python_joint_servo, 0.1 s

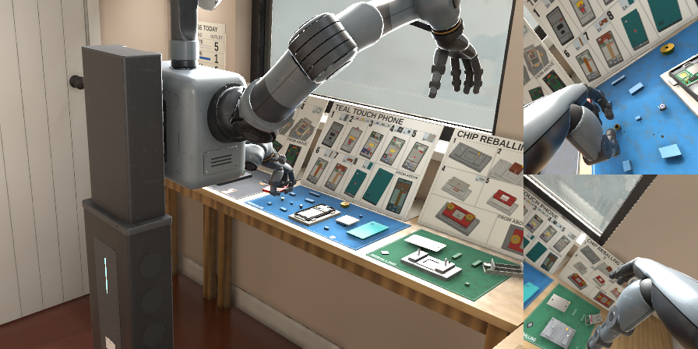R joints 51 133 -31 118 121 -61 18, 466 -421 437, 1 0 -100, 100 0 1, 96, tips 17 -13 122, 29 106 123, 6 107 125, -18 107 121. L joints 14 38 -49 122 0 -86 71, 487 121 21, 1 0 -100, -98 -19 -1, 6, tips 17 -31 108, 25 -62 109, 6 -44 75, -13 -40 67. Torso joints 644. Base. Camera -720 -1128 667, 63 70 -32, 75 -66 3
right.servo_j([0.888, 2.314, -0.545, 2.053, 2.111, -1.071, 0.311])
right.gripper.move(0.096)
right.move_thumb(0.017, -0.013, 0.122)
right.move_index(0.029, 0.106, 0.123)
right.move_middle(0.006, 0.107, 0.125)
right.move_ring(-0.018, 0.107, 0.121)
left.servo_j([0.244, 0.668, -0.862, 2.129, -0.003, -1.498, 1.244])
left.gripper.move(0.006)
left.move_thumb(0.017, -0.031, 0.108)
left.move_index(0.025, -0.062, 0.109)
left.move_middle(0.006, -0.044, 0.075)
left.move_ring(-0.013, -0.040, 0.067)
torso.move(0.644)
base.move(0.000, 0.000, 0.000)

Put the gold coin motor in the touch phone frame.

left.servo_j([0.243, 0.663, -0.868, 2.112, -0.012, -1.482, 1.248])
left.move_thumb(0.017, -0.030, 0.108)
left.move_middle(0.006, -0.044, 0.074)
left.move_ring(-0.013, -0.040, 0.066)
